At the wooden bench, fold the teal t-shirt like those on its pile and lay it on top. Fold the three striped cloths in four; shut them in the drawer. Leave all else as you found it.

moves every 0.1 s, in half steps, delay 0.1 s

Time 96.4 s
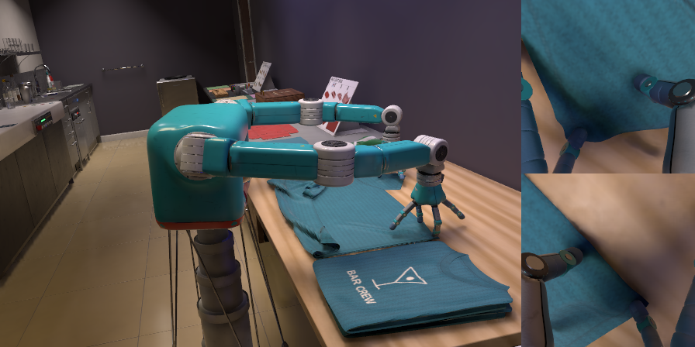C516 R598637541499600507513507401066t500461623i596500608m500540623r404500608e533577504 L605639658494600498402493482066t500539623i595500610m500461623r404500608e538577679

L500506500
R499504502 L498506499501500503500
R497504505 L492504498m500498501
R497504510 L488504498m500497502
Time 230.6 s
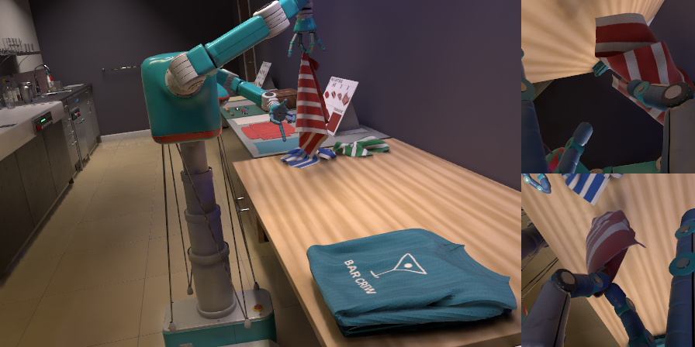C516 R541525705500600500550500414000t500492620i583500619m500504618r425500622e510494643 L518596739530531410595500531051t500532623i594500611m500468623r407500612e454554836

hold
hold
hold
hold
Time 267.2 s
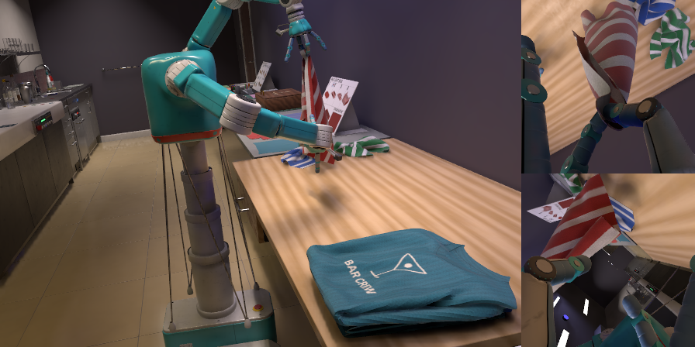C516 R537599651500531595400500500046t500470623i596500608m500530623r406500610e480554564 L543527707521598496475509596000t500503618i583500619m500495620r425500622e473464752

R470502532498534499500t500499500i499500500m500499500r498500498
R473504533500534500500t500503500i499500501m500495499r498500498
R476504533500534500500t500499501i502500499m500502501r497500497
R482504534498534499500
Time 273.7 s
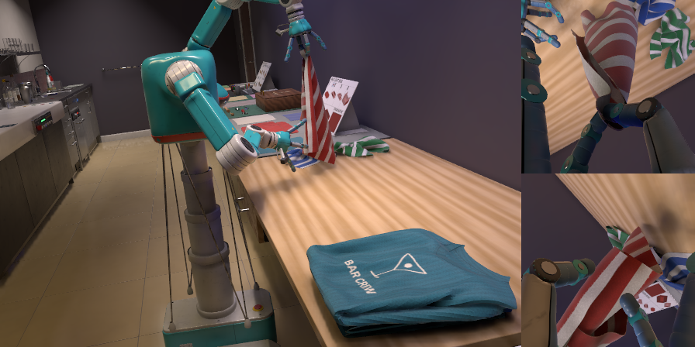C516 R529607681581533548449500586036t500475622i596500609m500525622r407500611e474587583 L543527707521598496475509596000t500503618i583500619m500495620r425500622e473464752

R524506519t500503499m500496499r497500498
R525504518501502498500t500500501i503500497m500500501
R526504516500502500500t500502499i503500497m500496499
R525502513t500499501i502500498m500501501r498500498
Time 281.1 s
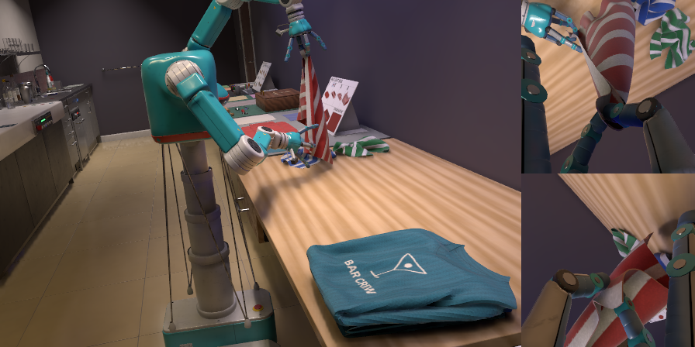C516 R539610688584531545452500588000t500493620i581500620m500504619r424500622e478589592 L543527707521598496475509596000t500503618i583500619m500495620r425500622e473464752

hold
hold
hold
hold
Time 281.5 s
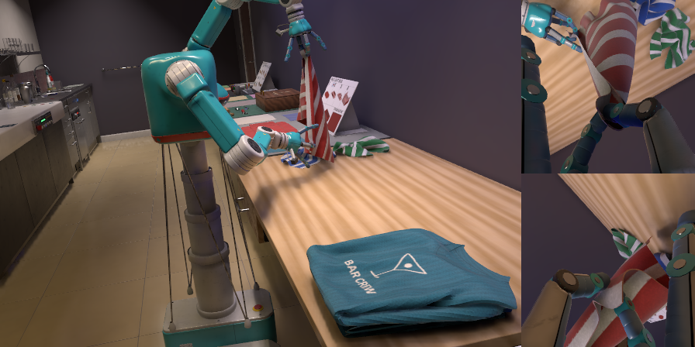C516 R539610688584531545452500588000t500493620i581500620m500504619r424500622e478589592 L543527707521598496475509596000t500503618i583500619m500495620r425500622e473464752

hold
B494500500
B481500500
B466500500
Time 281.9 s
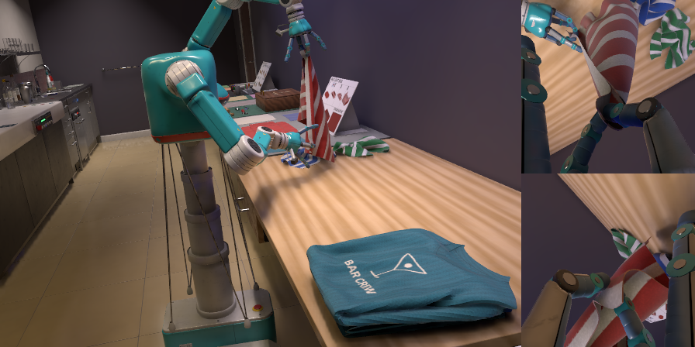C516 R539610688584531545452500588000t500493620i581500620m500504619r424500622e477589592 L543527707521598496475509596000t500503618i583500619m500495620r425500622e472464752

B455500500
B450500500
B452500500
B460500500
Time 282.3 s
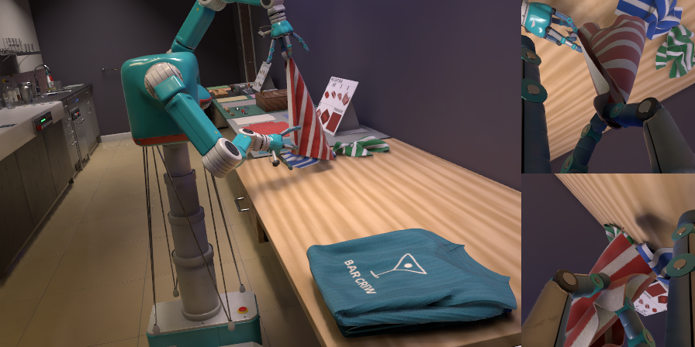C516 R519609686584531545452500588000t500493620i581500620m500504619r424500622e459589590 L523527705521598496475509596000t500503618i583500619m500495620r425500622e454463750

B473500500
R502500501 B488500499
B497500493
B500500484
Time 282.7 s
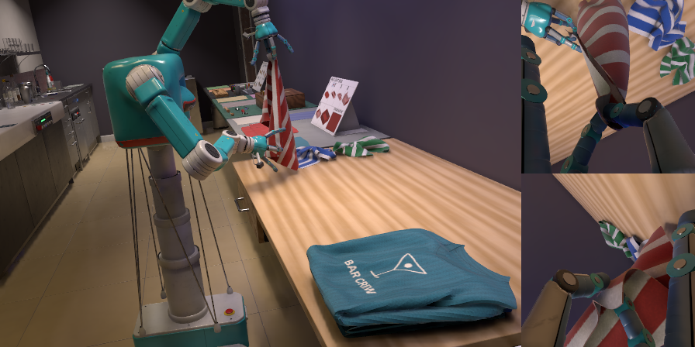C516 R508609685584531545453500588000t500493620i581500620m500504619r424500622e448589589 L511527704521598496475509596000t500503618i583500619m500495620r425500622e443464749

B500500472
R493494496 B500499462
L493496496 B501497453
B501496445
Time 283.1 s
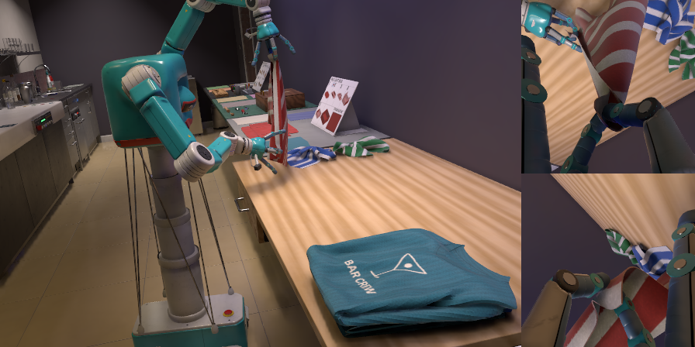C516 R507610677587531539459500591000t500493620i581500620m500504619r424500622e440589586 L512527696521598495482509598000t500503618i583500619m500495620r425500622e446464746

B501496436
B501495431
L496494500 B501492430
R498498499i503500498 B500489427
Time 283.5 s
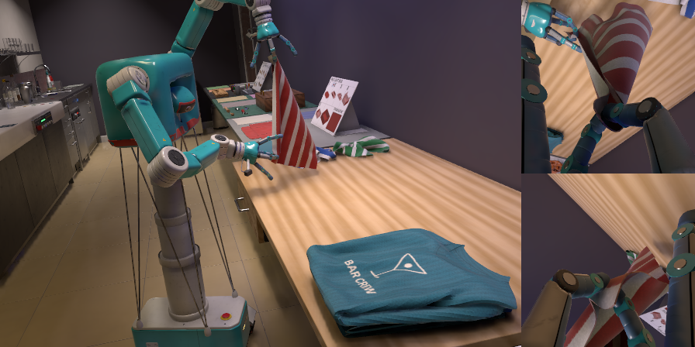C516 R503610658592531523476500597000t500493620i581500620m500504619r424500622e420589581 L511527676519598491500509600000t500503618i583500619m500495620r425500622e456464737

R499500497 B501488422
B501485420
B502483423
B503480425
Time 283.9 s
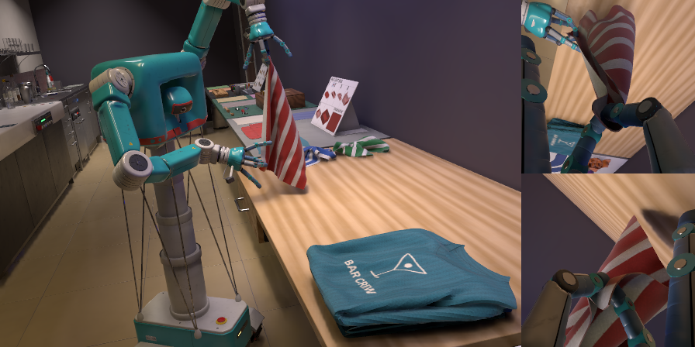C516 R492610636595531501499500600000t500493621i581500620m500504619r424500622e393589580 L504527651517598487522509597000t500503618i583500619m500495620r425500622e464464724

B504478429
B504476440
B503474449
B502472456
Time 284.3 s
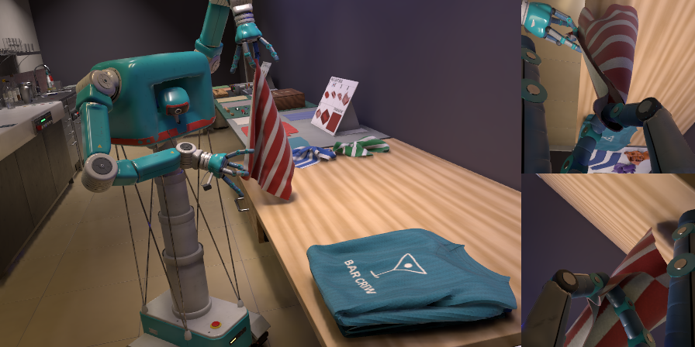C516 R479610618593531481520500598000t500493621i581500620m500504619r424500622e369589584 L494527630514598484542509590000t500503618i583500619m500495620r425500622e471464708

R500498500 B501470460
B501469466
B501467474
B500466486
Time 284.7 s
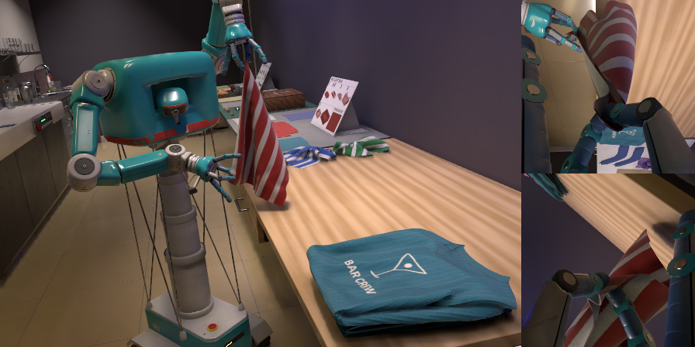C516 R468610606589531467535500594000t500493621i581500620m500504619r424500622e356589589 L485527617511598482555509583000t500503618i583500619m500495620r425500622e473464698

R502498501 L502498501 B500465496
B507465498
L498496504 B520465501
B534466514
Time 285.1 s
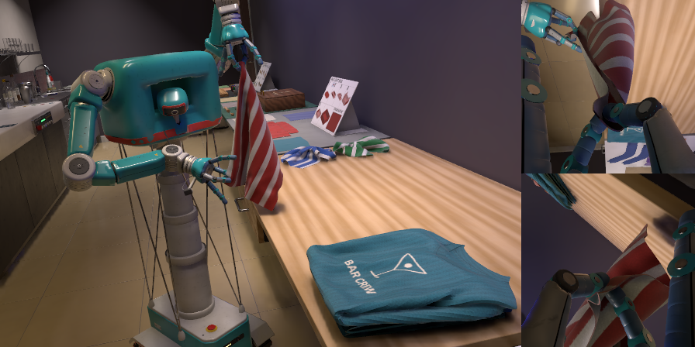C516 R465610603587531463539500592000t500493621i582500620m500504619r424500622e353589590 L482527612510598481560509580000t500503618i583500619m500495620r425500622e475464693

L512502490502500501500 B545467520
R508500497 B553468521
B556469522
B556470523
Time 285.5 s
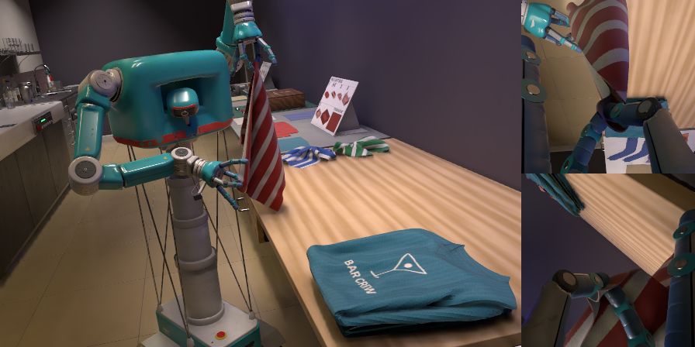C516 R478610587587531461541500591000t500493621i582500620m500504619r424500622e364589577 L495527596510598482561509579000t500503618i583500619m500495620r425500622e488464678

L497496505 B551471523
B542472523
B530472523
B516472524
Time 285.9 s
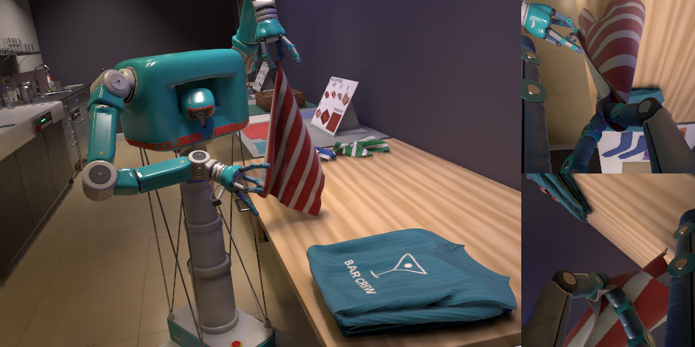C516 R491610572587531461541500591000t500493621i582500619m500504619r424500622e379589561 L509528581509598482561509579000t500503618i583500619m500495620r425500622e503464662

hold
hold
L499496502
hold
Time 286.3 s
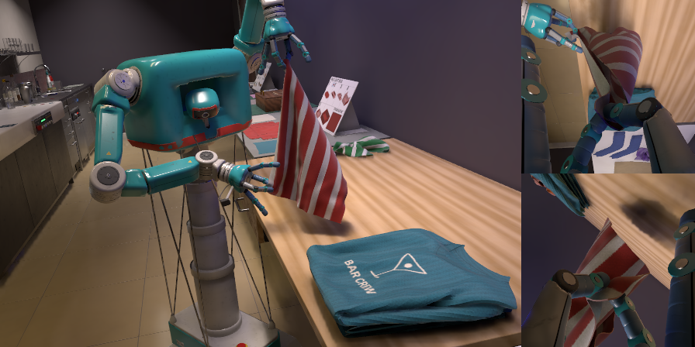C516 R498610570588531465537500593000t500493621i582500619m500504619r424500622e386589556 L515527580510598482558509581000t500503618i583500619m500495620r425500622e505464662

hold
hold
hold
hold
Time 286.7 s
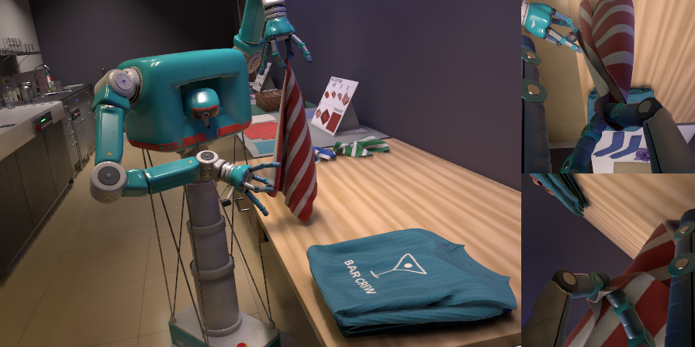C516 R498610570588531465537500593000t500493621i582500619m500504619r424500622e386589555 L516527580510598482557509581000t500503618i583500619m500495620r425500622e505464662

B500500500
hold
hold
R496496503 L496496503
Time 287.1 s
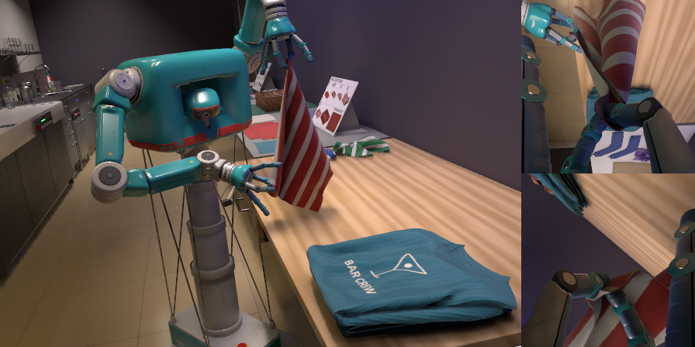C516 R499610570588531465536500593000t500493621i582500619m500504619r424500622e387589555 L516528580510598482557509582000t500503618i583500619m500495620r425500622e506464662

L495496502
R498498499
hold
hold
